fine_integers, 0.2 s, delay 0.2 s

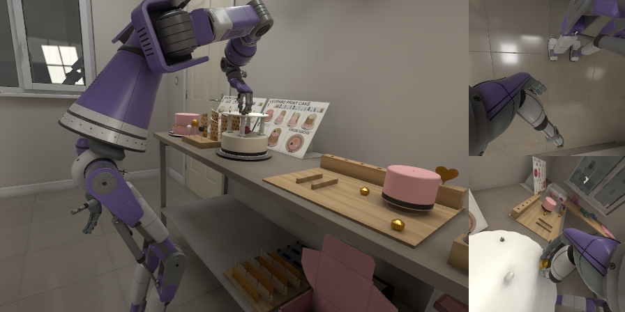R 431 -6 1013, 0 0 -100, -2 -100 0, 15, tips 11 32 124, 25 61 125, 4 63 125, -10 43 56. L -192 225 534, -69 -61 -40, -40 -14 90, 96, tips 15 12 123, 21 -106 124, 4 -106 125, -13 -107 122. Base. Camera -232 -890 1079, 56 79 -24, 82 -57 6
43140,-619,101321,31378,-297,6,1502,1138,3166,12362,2526,6069,12476,434,6266,12488,-1007,4333,5559,-19155,22493,53366,17617,-9697,-4462,9600,1510,1201,12308,2106,-10570,12422,401,-10624,12529,-1250,-10687,12155,0,0,0

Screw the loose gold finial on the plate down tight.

43160,-544,101299,30259,8317,13,2022,1159,2932,12387,2537,6318,12494,441,6497,12504,-1006,4341,5562,-19167,22484,53380,17637,-9719,-4449,9600,1509,1200,12309,2106,-10566,12423,400,-10620,12530,-1251,-10690,12154,4,0,0
